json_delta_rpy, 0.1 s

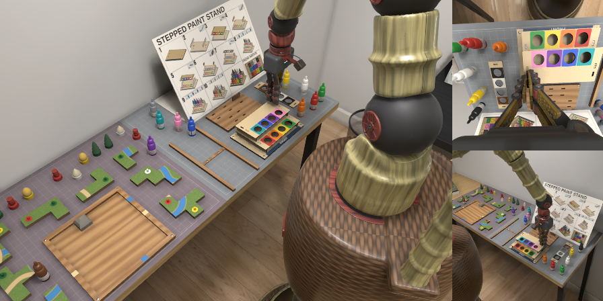R 285 -493 877, 0 0 -100, 51 86 0, 3. Base. Camera 229 581 1722, 14 -68 -72, -98 -20 0

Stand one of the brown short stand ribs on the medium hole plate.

{"arm": {"position": {"x": 0.1, "y": -0.2, "z": -1.5}, "grip": 0.00}}
